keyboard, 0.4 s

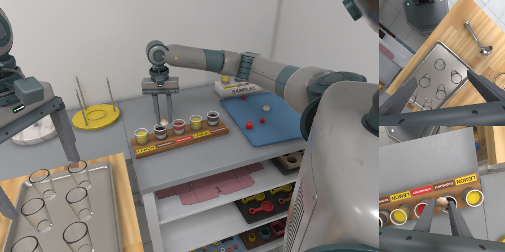R -116 523 825, 0 100 -4, -100 0 2, 33. L -270 322 319, 0 100 0, -37 0 -93, 128. Base. Camera 637, -2 56 83, 100 4 0

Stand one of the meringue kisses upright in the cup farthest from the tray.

R> a66 f7 s13 i1 q2 x1
